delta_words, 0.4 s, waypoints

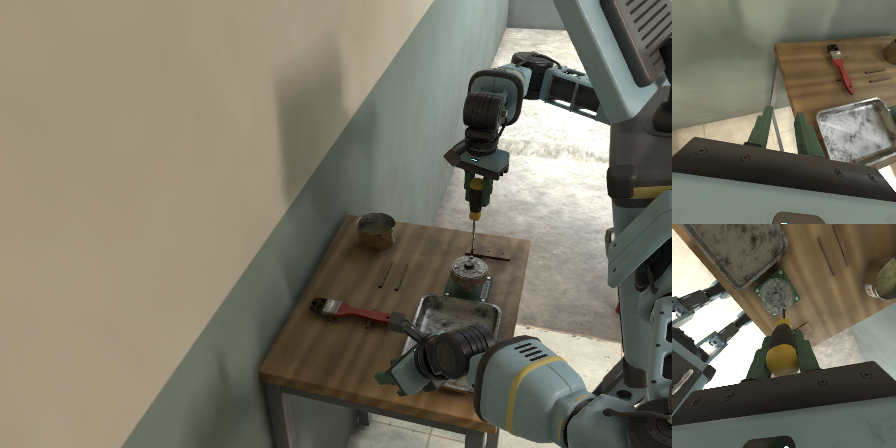R 256 819 1238, 0 100 0, -76 0 65, 29. L 35 873 798, -51 71 49, 69 -1 72, 31. Base. Camera 1053, -4 57 82, 100 7 0

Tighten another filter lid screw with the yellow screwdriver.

R left 5 away 3 ccw 54 close 28 L down 1 tipaway 0 B500500500
